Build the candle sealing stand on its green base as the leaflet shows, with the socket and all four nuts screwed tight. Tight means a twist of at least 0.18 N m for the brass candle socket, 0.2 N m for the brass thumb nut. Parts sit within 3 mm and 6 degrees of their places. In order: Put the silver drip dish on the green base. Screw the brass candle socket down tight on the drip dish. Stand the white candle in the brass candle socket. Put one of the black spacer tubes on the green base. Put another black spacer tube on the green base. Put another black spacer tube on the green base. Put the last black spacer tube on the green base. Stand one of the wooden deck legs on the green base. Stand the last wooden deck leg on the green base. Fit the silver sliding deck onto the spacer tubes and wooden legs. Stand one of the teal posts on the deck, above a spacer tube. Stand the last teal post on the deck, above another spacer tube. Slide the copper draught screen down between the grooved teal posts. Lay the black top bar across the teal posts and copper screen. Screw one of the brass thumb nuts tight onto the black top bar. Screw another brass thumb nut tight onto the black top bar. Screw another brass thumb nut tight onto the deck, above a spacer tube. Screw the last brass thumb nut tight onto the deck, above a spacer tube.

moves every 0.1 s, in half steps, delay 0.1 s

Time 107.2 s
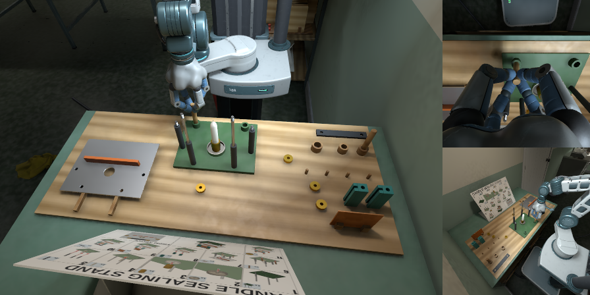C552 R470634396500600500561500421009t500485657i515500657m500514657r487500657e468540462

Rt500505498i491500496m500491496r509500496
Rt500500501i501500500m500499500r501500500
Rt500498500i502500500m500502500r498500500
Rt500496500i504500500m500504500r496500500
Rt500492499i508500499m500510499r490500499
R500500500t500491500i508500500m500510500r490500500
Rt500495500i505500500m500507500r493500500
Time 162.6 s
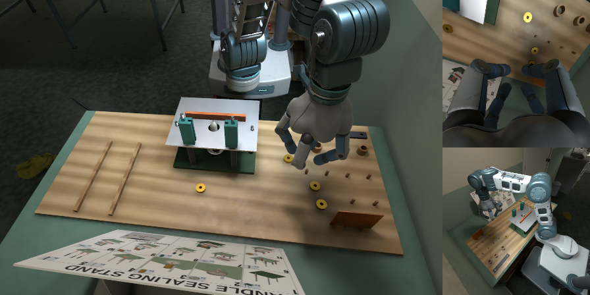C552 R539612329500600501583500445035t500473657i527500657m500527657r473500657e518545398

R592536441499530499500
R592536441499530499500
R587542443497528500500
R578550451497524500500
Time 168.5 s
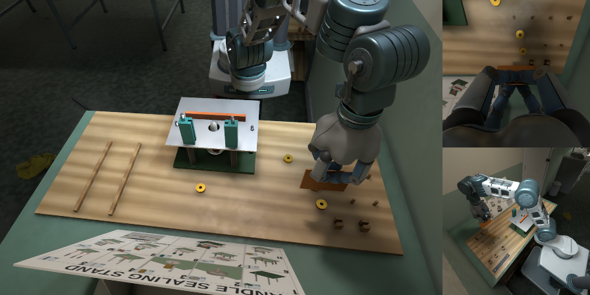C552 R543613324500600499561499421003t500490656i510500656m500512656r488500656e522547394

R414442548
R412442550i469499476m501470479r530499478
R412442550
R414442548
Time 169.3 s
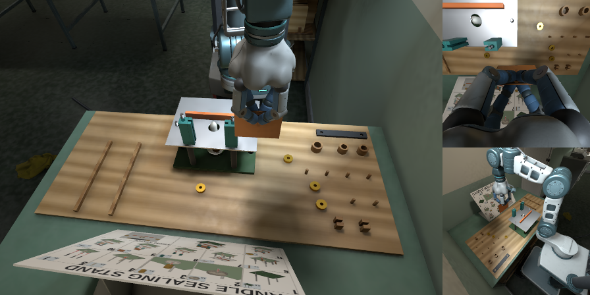C552 R508589345500600499561499421003t500490656i510500656m500512656r488500656e504539416

R411444548i469499476m501470479r531499478
R412454547i469499476m501470479r531499478
R421492544i469499476m501470479r531499478
R432532536i469499476m501470479r531499478e488498539
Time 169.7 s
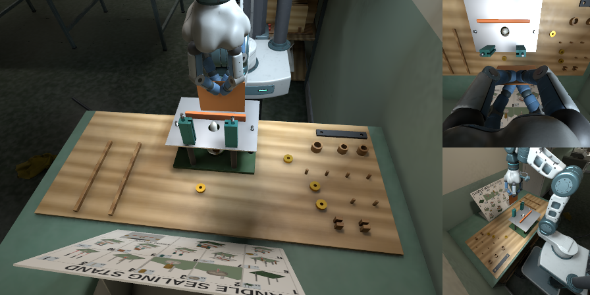C552 R492581353500600499561499421003t500490656i510500656m500512656r488500656e499539421

R458550523i469498476m501470479r531499478
R484546509i469498476m502470479r531498478
R499528501i469498476m502471479r531498478
Ri469498476m502471479r531498478
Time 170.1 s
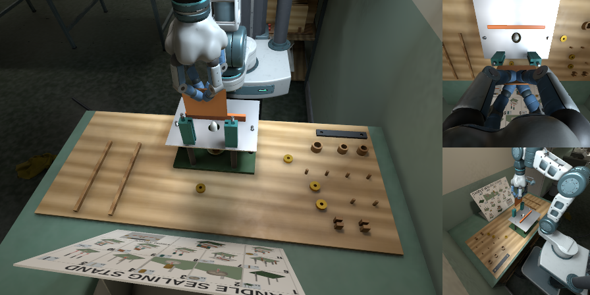C552 R485591357500600500561500421003t500490656i510500656m500512656r488500656e497539427

Ri469498476m502471479r531498478
Ri469498476m502471479r531498478
Ri469498476m502471479r531498478
R500502500t501521486i469498476m502471480r531498478
R500506503500502500500t501521486i469498476m502471480r531498478
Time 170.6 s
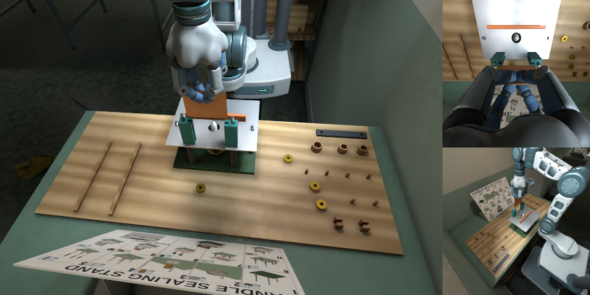C552 R485591357500600500561500421003t500490656i510500656m500512656r488500656e497539427

R500508503t501521486i469498476m502471480r531498478
R499508501t501521486i469498476m502471480r531498478
R500508500t501521486i469498476m502471480r531498478
R500510500i469498476m502471480r531498478
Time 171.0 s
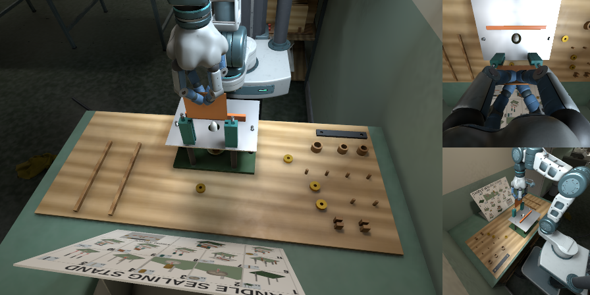C552 R485592358500600500560500420003t500490656i510500656m500512656r488500656e497539428

R501510501i469498476m502471480r531498478
R500510500i469498476m502471480r531498478
R500508500i469498476m502471480r531498478
R499510501i469498476m502471480r531498478
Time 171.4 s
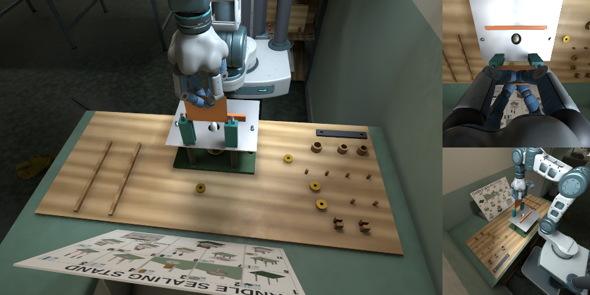C552 R485595358500600500560500420003t500490656i510500656m500512656r488500656e497539428

Ri468498476m502471480r531498478
R500502500i468498476m502471480r531498478
Rt501521486i468498475m502471480r531498478
Rt501521486i468498475m502471480r531498478
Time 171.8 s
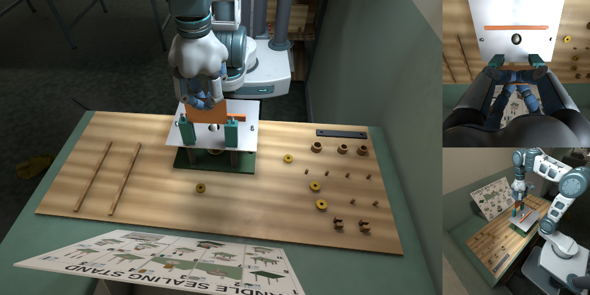C552 R485596358500600500560500420003t500490656i510500656m500512656r488500656e497539428

Rt501521486i468498475m502471480r531498478
R500502500t501521486i468498475m502471480r531498478
R500518500t501521486i468498475m502471480r531498478
R500536500t501521486i468498475m502471480r531498478
R499552501t501521486i468498475m502471480r531498478
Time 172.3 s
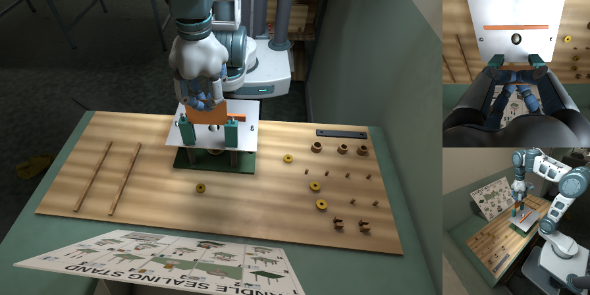C552 R485598357500600500560500420003t500490656i510500656m500512656r488500656e497539428

R499560501t501521486i468498475m502471480r531498478
R501556501t501521486i468498475m503471480r531498478
R501546501t501521487i468498475m503471481r531498478
R500530500t501521487i468498475m503472481r531498478
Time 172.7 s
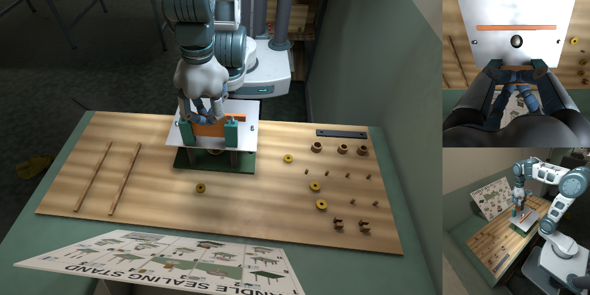C552 R485610358500600500560500420003t500490656i510500656m500512656r488500656e497539428

R500516500t501521487i468498475m503472481r531498478
R500506500t501521486i468498475m503472480r530498478
Rt501521486i468498475m503472480r530498478
Rt501521486i468498474m503472480r530497478
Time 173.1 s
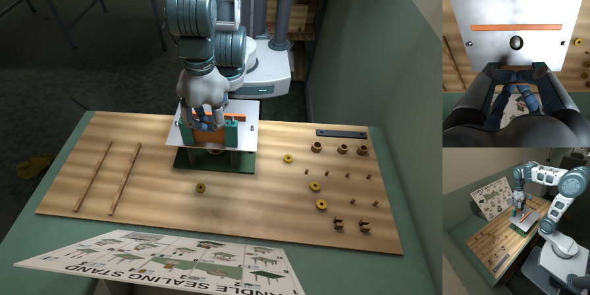C552 R485614358500600500560500420003t500490656i510500656m500512656r488500656e497539428

Rt501521487i468497475m503472481r530497478
Rt501521486i468497475m503472481r530497478
R500500500t500511494i483498490m502485492r516499491
Rt500500499i501500500m500500499r501500500
Rt500498500i502500500m500502500r498500500
Rt500496500i504500500m500504500r496500500
Rt500489500i510500500m500510500r489500500
Rt500487500i513500500m500513500r487500500
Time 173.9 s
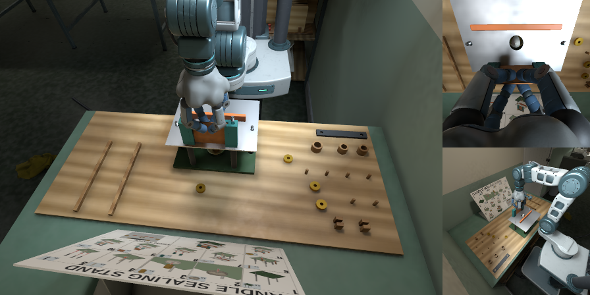C552 R485614358500600500560500420014t500484657i516500657m500517657r483500657e497539428

Ri510500500m500509500r491500500
Rt500497501i504500501m500503501r497500501
hold
hold
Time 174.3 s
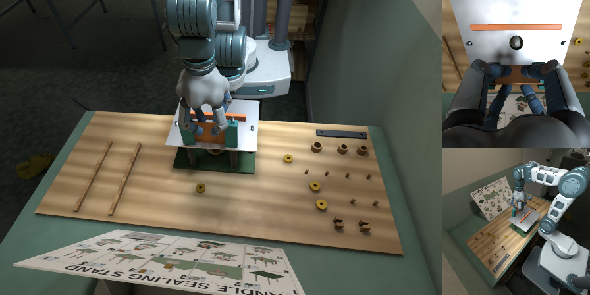C552 R485614358500600500560500420031t500475658i525500657m500525657r475500657e497539428

Rr501500500
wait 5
R500502500
hold
hold
